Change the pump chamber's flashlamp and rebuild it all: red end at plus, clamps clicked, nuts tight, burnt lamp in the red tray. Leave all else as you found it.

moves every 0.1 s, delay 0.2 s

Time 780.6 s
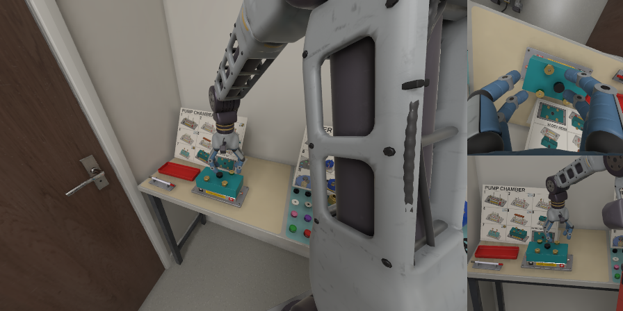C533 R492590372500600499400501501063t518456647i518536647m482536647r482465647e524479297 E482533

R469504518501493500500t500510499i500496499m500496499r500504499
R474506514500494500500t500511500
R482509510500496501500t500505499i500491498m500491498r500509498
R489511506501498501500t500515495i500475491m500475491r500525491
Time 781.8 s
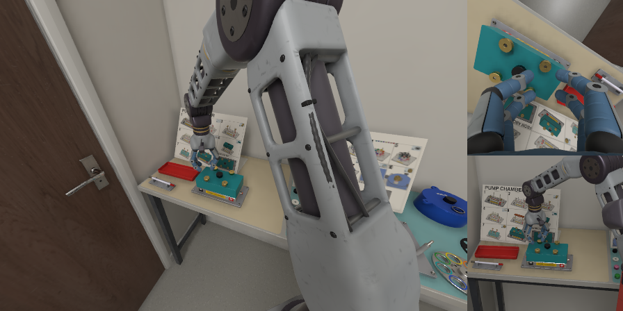C533 R472598383500600500401500485032t518476647i518524647m482524647r482476647e512488311 E482533

R499526501500501500500
R499522500t500502500i500498500m500498500r500502500
R500518500t500505500i500495500m500495500r500505500
R501513500i500495500m500495500r500505500
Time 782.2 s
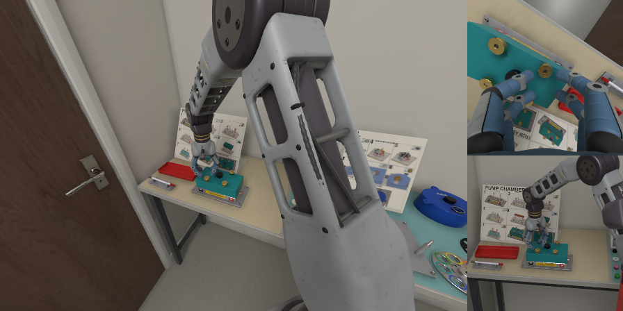C533 R472606383500600500401500486032t518476647i518524647m482524647r482476647e511491314 E482533

R500507500t500505500i500495500m500495500r500505500
Rt500505500i500495500m500495500r500505500
Rt500505498i500492497m500492497r500508497
Rt500518492i500475488m500476489r500524489
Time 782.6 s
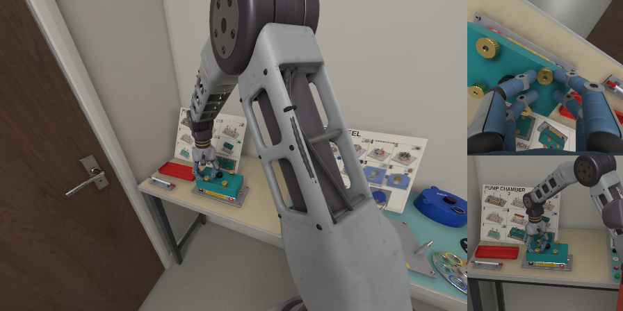C533 R472611383500600500401500486023t518481647i518520647m482518647r482481647e509493316 E482533

Rt500527485i500462478m500465479r500535479
Rt500521490i500471485m500480489r500520489
R499499500500496500500t500513495i500480492m500493497r500507497
R496499500500476500500i500481492m500494497r500506497
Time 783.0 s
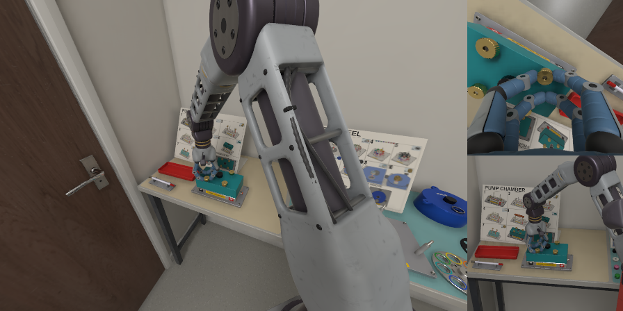C533 R472611383500600500401500486019t518483646i518517646m482505641r482495641e509493316 E482533

R493499499500455500500m500494497r500506497
R493499496500446500500t500515494i500479491m500491496r500509496
R493499495500444500500t500518492i500475489m500487494r500512494
R495499494500444500500t500521490i500471486m500484491r500516491
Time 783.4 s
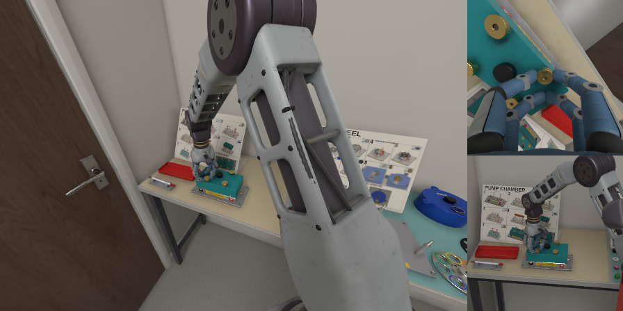C533 R470611383500600500417500444019t519482646i518518646m482506642r482494642e509493316 E482533

R496499493500444499500t499523489i500468483m500481489r500519489
R498499492500444499500t499525487i500465480m500479486r500522486
R499499492500447500500t500517492i500475488m500486492r500514492
R500499495500465500500t500506498i500491497m500495498r500505498
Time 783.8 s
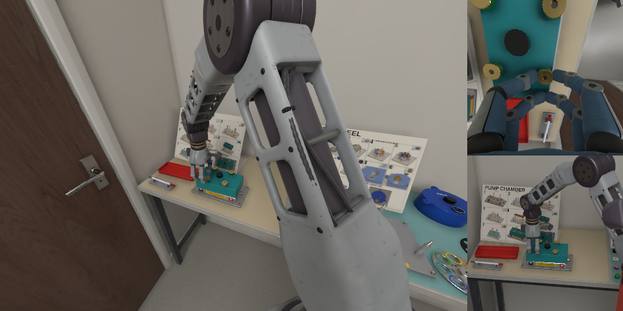C533 R468611380500600500486500401019t519483646i518518646m482505642r482495642e508492315 E482533

R500498498500485500500t500499500i500500501m500500501r500499500
R500499499500496500500t500499500i500501500m500501500
R500499500500499500500t500499500r500499500
R500500500i500500499m500501499
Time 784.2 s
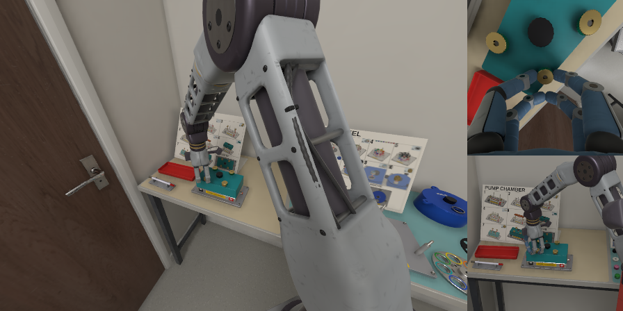C533 R468611378500600500529500404022t519482646i518520647m482506643r482493642e508491313 E482533

Rt500498500i500502500m500502500r500498500
Rt500496499i500504499m500503500r500497500
R500500501500507500500
R500500504500529500500t500498500i500501500m500509502r500492502
R500500507500548500500t500500501m500510504r500490504
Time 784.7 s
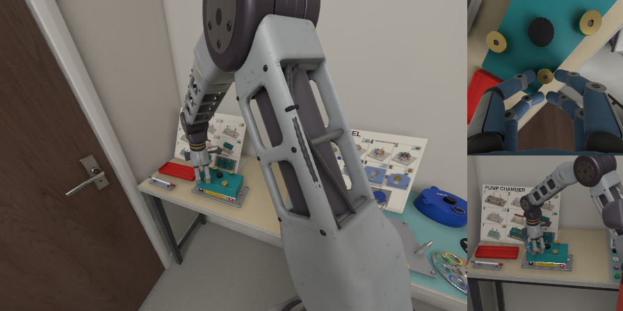C533 R468611378500600500528500404029t519478646i518522646m482509642r482490642e508491313 E482533

R501500509500556500500m500510504r500490504
R503500508500557500500m500502503r500498503
R505500507500558500500t500504500i500496500m500498501r500503501
R506500506500558501500t500505500r500504500
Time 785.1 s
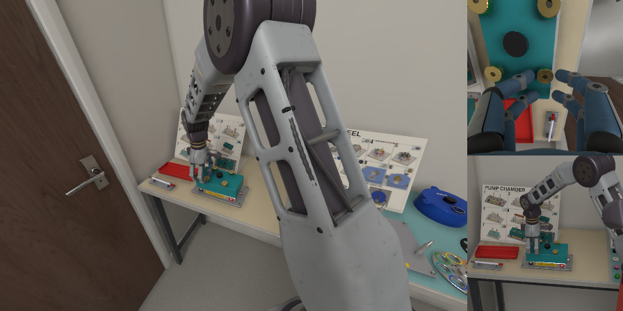C533 R468611381500600500460500409030t519477646i518523646m482519646r482481646e508492315 E482533

R507500505500557501500t500505500i500496500
R507500503500550500500t500504500i500496500
R504500501500528500500t500504498i500494498m500494498r500507498
R500500499500501500500t500510496i500485494m500484494r500516494
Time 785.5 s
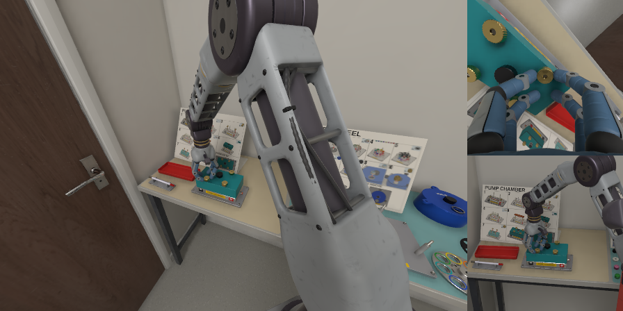C533 R471611383500600500408500461023t519481647i518520646m482517647r482484647e509493316 E482533

R496500498500472500500t500516492i500477489m500477489r500523489
R493499497500452499500t500516493i500478490m500483491r500517491
R493499495500445499500i500478491m500488494r500513494
R494499494500445500500t499515494m500488495r500512495
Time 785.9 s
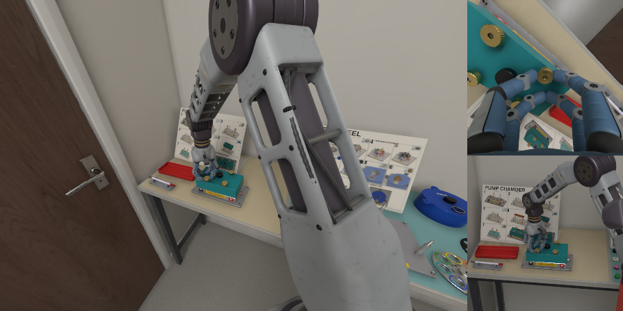C533 R471611383500600500409500458019t519483646i518518646m482506642r482495643e509493316 E482533

R495499493500445500500i500479492
R497499492500444500500m500489495r500511495
R498499492500444500500t500514495i500481493m500490495r500510495
R500499492500451500500t500509497i500487496m500493497r500507497
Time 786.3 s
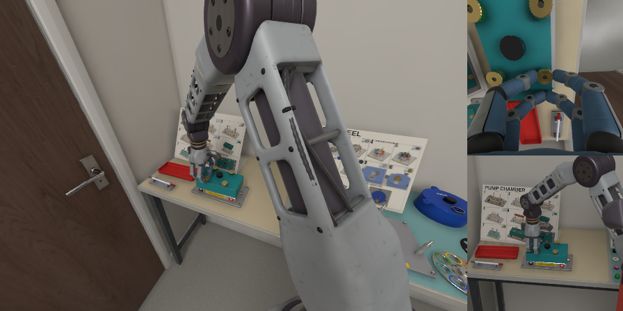C533 R468611380500600500470500405019t518483646i518518646m482506643r482495643e508492315 E482533

R500499495500470499500t500502499i500497499m500498499r500502499
R500499498500488499500t500500499i500501500m500501500r500499500
R500500500500496500500t500500499
Rt500500499i500501500m500501500r500499500
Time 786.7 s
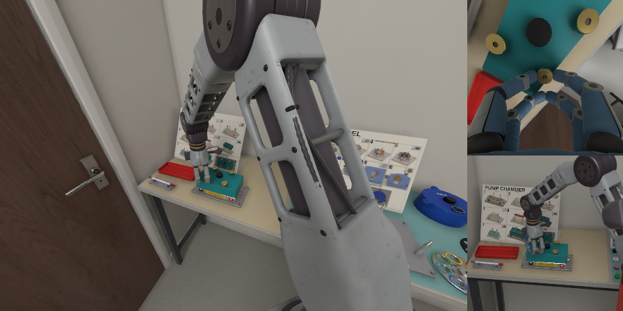C533 R468611378500600500528500404022t518481647i518519646m482507643r482494644e508491313 E482533

Rt500499500
Rt500496500i500503499m500503500r500497500
Rt500495500i500505499m500509501r500491501
R500500502500513500500i500504500m500512502r500487502
R500500505500536500500t500499501m500511503r500488503
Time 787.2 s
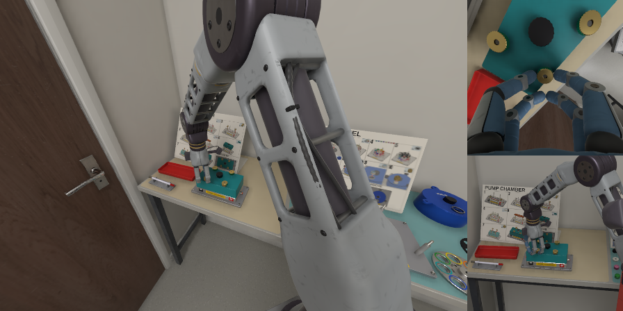C533 R468611378500600500530500404026t518479646i518521646m482509643r482492644e508491313 E482533

R500500508500552500500t500501501i500500501m500507502r500492502
R502500509500557500500i500498501m500504501
R504500508500557501500t500502500m500497500r500503500
R505500507500557501500t500505500i500495500m500496500r500505500
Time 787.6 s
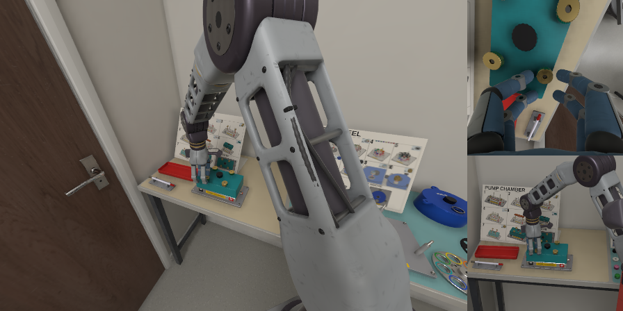C533 R468610379500600500495500400033t518476646i518525646m482520646r482480646e508492314 E482533

R506500505500558500500t500506500i500494500m500496500
R507500504500558500500t500505500i500494500m500497500r500503500
R506500502500544500500t500503499i500496499m500496499r500504499
R503500501500520500500t500510496i500487495m500488495r500513495
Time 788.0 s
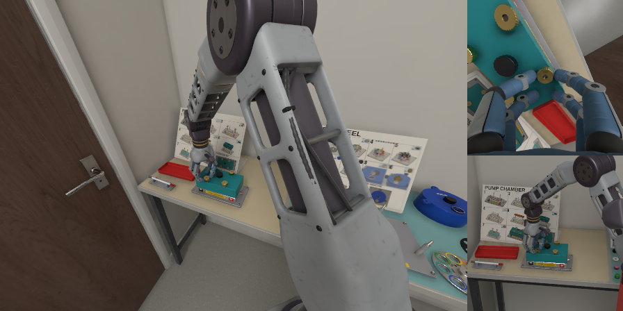C533 R470610383500600500415500448024t518481647i518520647m482518646r482482646e509493316 E482533

R499500499500492500500t500516493i500478490m500480491r500520491
R495500498500465500500t500517493i500477490m500481492r500519491
R493500496500449500500t500517493i500476490r500513494
R493499495500444500500i500477491m500489496r500511496
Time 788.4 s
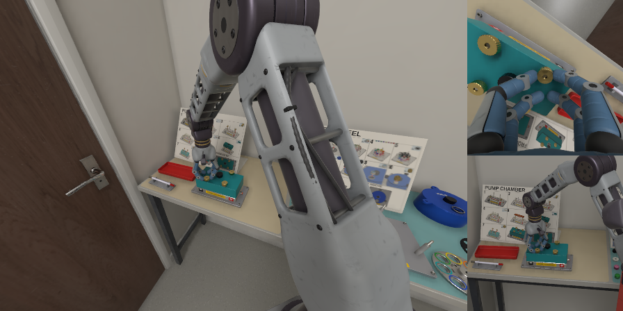C533 R472611383500600500402500478020t518483646i518518646m482507642r482494642e509493316 E482533

R494499494500444499500t500515494i500479491m500491496r500509496
R496500492500445499500t500513495i500481493m500493497r500507497
R498500492500445500500t500511496i500484494m500495498r500505498
R499499491500444500500t500510497i500486495m500497499r500503499
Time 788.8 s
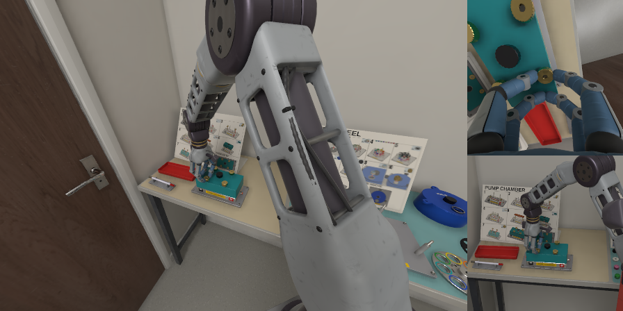C533 R469611382500600500439500421019t518483646i518518646m482506642r482494643e508492315 E482533

R500500493500456500500t500505498i500493497m500498499r500502499
R501500496500476500500t500501500i500499500m500499500r500501500
R500500499500491500500t500500499i500501500m500500499r500500499
R500500500
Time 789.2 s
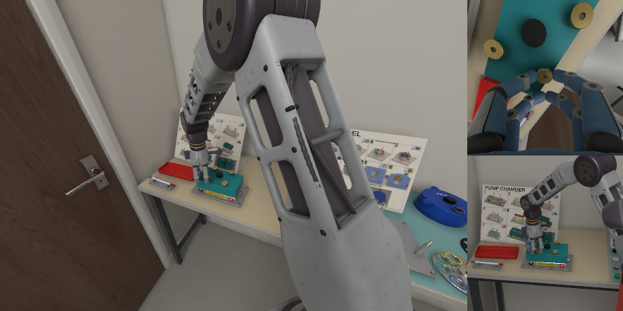C533 R468610378500600500516500401020t518482647i518518646m482506643r482494643e508491313 E482533

Rt500500499i500501500m500501500r500499500
Rt500499500m500501500r500499500
Rt500495500i500505500m500505501r500495501
R500500500500502500500t500494500m500511502r500489502
R500500503500519500500t500497500i500503500m500512503r500488503
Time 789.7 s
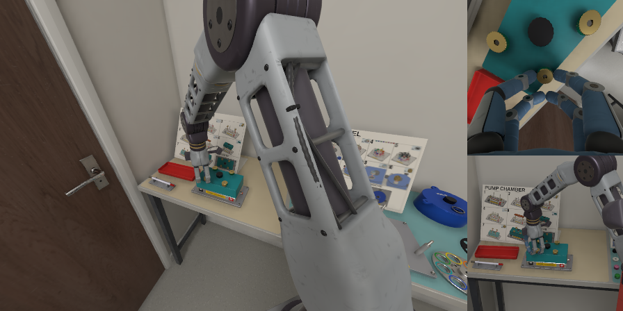C533 R468610378500600500529500404024t518480646i518520647m482508643r482492643e508491313 E482533

R500500507500542500500t500501500i500500499m500510502r500490502
R500500509500554500500i500499500m500506502
R502500508500557500500t500501500i500499500m500501501r500499501
R504500507500558500500t500503500i500496500m500497501r500503501
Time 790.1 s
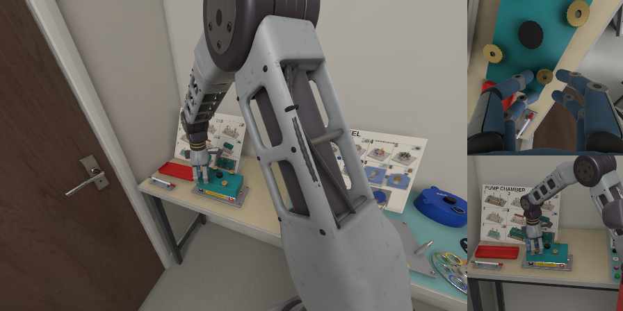C533 R468611379500600500499500400032t518476646i518524647m482519645r482481646e508492314 E482533

R505500507500558500500t500504500i500495500m500496500
R507500505500557501500t500504500i500495500m500495500r500504500
R508500504500555501500t500504500i500495500m500497500r500503500
R506500502500537500500t500504498i500493497m500493497r500508497
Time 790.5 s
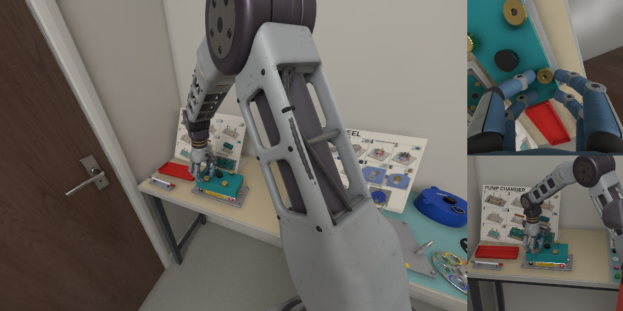C533 R470610383500600500423500436025t518479646i518521646m482519647r482481647e508493316 E482533

R501500501500513500500t500510496i500483493m500485493r500516493
R497500499500483500500t500516493i500475488m500478489r500523489
R494500497500458500500i500477490m500483493r500517492
R493499496500447500500t500516494i500476490
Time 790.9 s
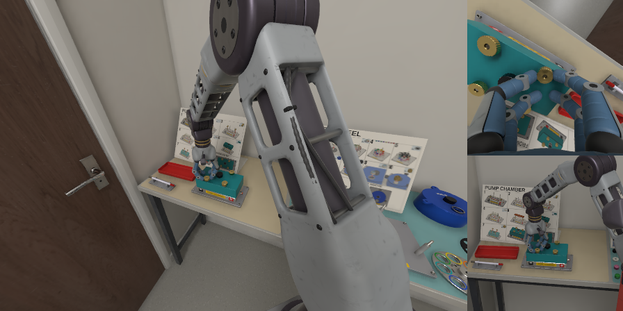C533 R472610384500600500401500484021t518482646i518519646m482513645r482487645e509493316 E482533

R494499494500445499500
R495499493500444499500r500513494
R496499492500444500500
R498500492500444500500t500515494i500478491m500489495r500512495
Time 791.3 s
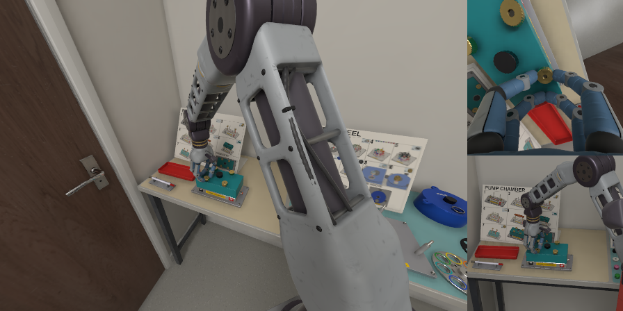C533 R469610382500600500435500424019t518483646i518518646m482505642r482494642e508493315 E482533

R500500492500446500500t500513495i500481493m500491496r500509496
R501499494500462500500t500505498i500492497m500496498r500504498
R501499497500482500500t500499500i500499500m500500499r500500499
R500500499500494499500i500501500m500501500
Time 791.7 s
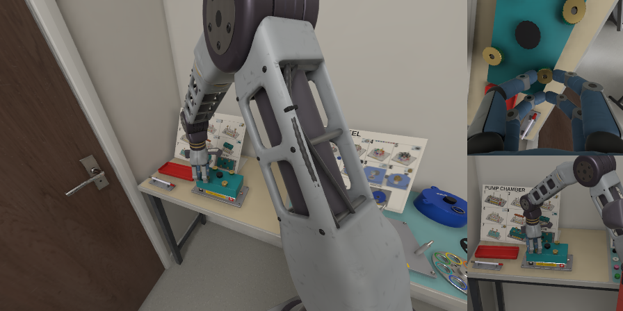C533 R468611378500600500513500401019t518482646i518518646m482506643r482495643e508491313 E482533

Rr500499500
R500500501500500500500t500500499i500501500m500501500
Rt500498500i500502500m500502500r500498500
R500500500t500496500i500504499m500503500r500496500
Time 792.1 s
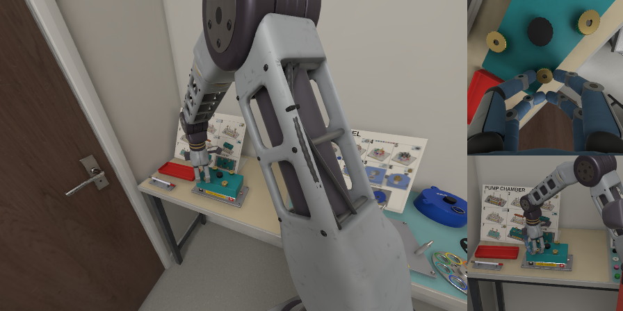C533 R468610378500600500529500404023t518480646i518519647m482507643r482493643e508491313 E482533

R500500501500505500500t500497500m500503500r500497500
R500500504500526500500i500502500m500507502r500493502
R500500507500547500500i500500501m500510503r500490503
R501500508500556500500m500510503r500490503
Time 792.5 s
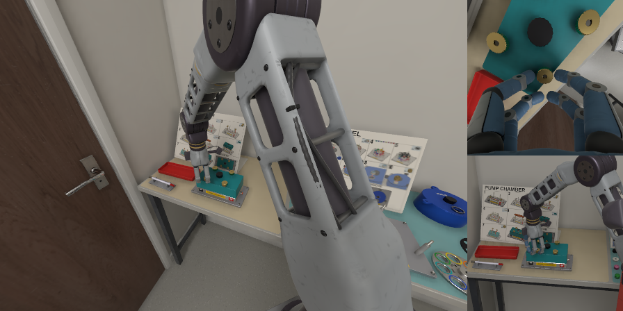C533 R468610378500600500526500404029t518477646i518522646m482510643r482490643e508491313 E482533

R503500508500557501500m500502502r500498502
R504500508500557501500t500503501i500496500m500498501r500502501
R505500506500558500500i500495500
R507501504500558500500t500504500i500495500
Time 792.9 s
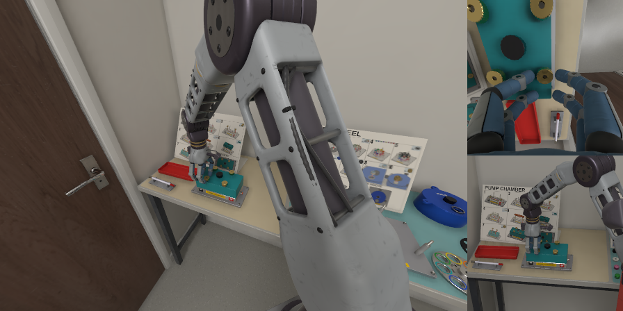C533 R469610381500600500452500412030t518477646i518523647m482519646r482481646e508492315 E482533

R508500503500551500500i500499500
R505500502500530500500t500506498i500492497m500492497r500508497
R500500501500504500500t500512496i500482493m500483493r500517493
R496500499500475500500t500517493i500474488m500477489r500523489
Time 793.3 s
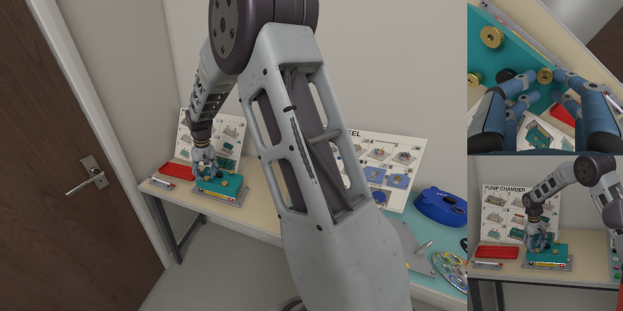C533 R471610383500600500403500477023t518480647i518519647m482516646r482484646e509493316 E482533

R493500497500454500500m500483492r500517492
R493500495500445500500t500517493i500475489
R494499494500444500500t500516494i500477491m500488495r500512495
R495499493500444500500t500515494
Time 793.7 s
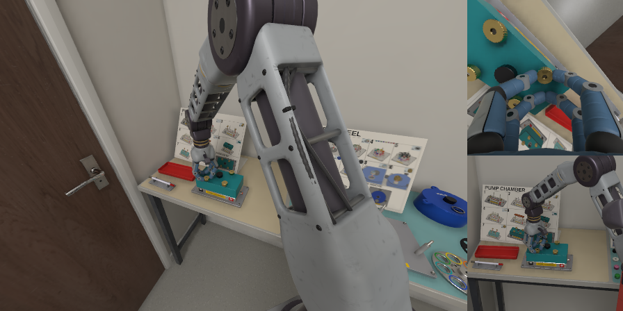C533 R471610383500600500408500460019t518482646i518518646m482506642r482494642e509493316 E482533

R497500492500444499500i500478491m500489495r500511495
R499500492500445499500t500513495i500480492m500491496r500509496
R500500492500450500500t500508497i500487495m500494497r500506497
R500500495500468500500t500502499i500496499m500498499r500502499
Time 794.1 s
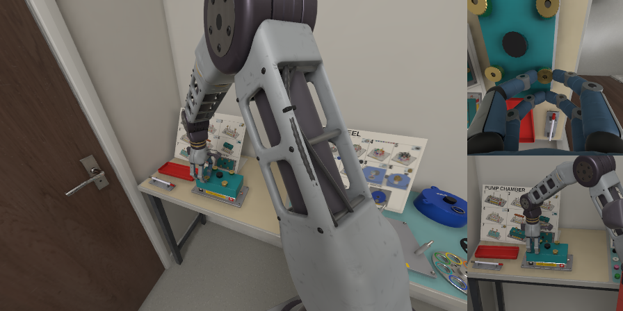C533 R468610380500600500468500405019t519483646i518518647m482506643r482494643e508492314 E482533

R500500498500486500500t500500499i500501500m500501500r500499500
Rt500500499
Rt500499500i500501500
R500500500500500500500m500501500r500499500
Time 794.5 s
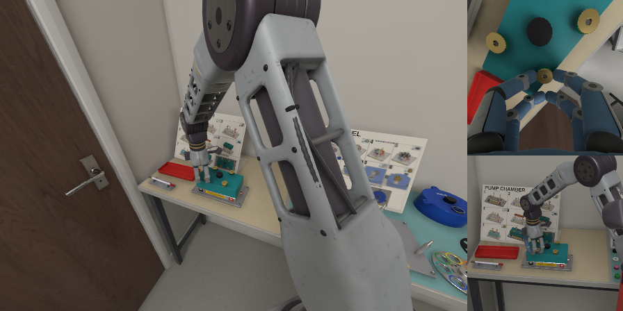C533 R468610378500600500527500404021t519481646i518518647m482506643r482494643e508491313 E482533

Rt500497500i500503500m500503500r500497500
Rt500495500i500504499m500509501r500491501
R500500502500509500500m500512502r500488502
R500500505500531500500t500499501i500501500m500511503r500489503
R500500508500549500500m500507502r500492502
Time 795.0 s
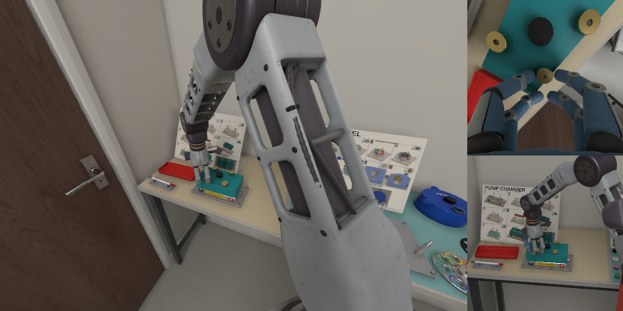C533 R468610378500600500527500404030t519477646i518522646m482513644r482487644e508491313 E482533

R501500509500556500500m500504501
R503500508500558500500t500502500i500498500m500498501r500502501
R505500507500558501500t500505500i500495500m500496501r500504501
R506500506500557501500t500506500r500505500
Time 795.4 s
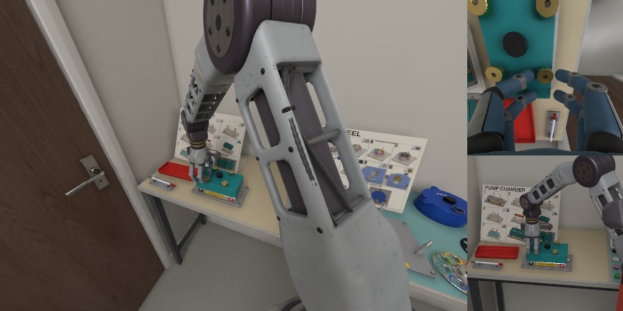C533 R468610381500600500457500410031t519477647i518523647m482521646r482478646e508492315 E482533

R508500504500557500500t500506500i500495500m500496500r500504500
R507500502500548500500t500503499i500496499m500495498r500505498
R504500501500525500500t500509496i500486495m500486495r500514495
R499500500500498500500t500514493i500479491m500480491r500520491
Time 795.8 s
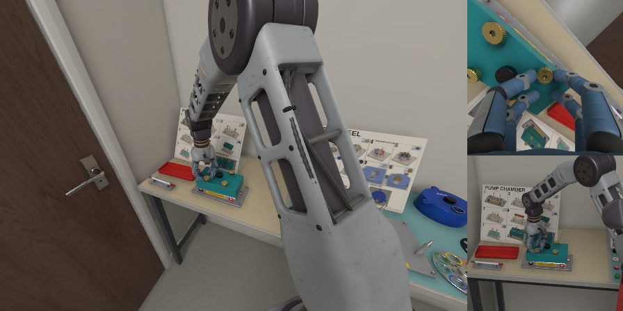C533 R471610383500600500404500472022t519481647i518520647m482517647r482483647e509493316 E482533

R495500499500470500500t500513494m500485493r500515493
R493499497500451500500t500514495i500480492m500490496r500509496
R493499495500445500500
R494499494500444500500r500509496
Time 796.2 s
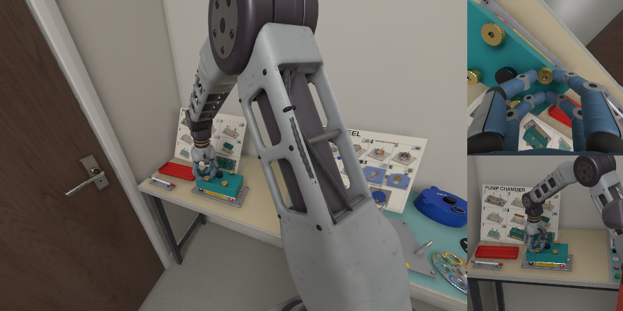C533 R470611383500600500410500456020t519482646i518518646m482506643r482494642e509493316 E482533

R495499493500444499500t500513495i500482493m500492497r500508497
R497500492500445499500t500511496i500484495m500495498r500505498
R499500491500445500500t500509497i500487496m500497499r500503499
R500499492500452500500t500506498i500492497m500498499r500502499
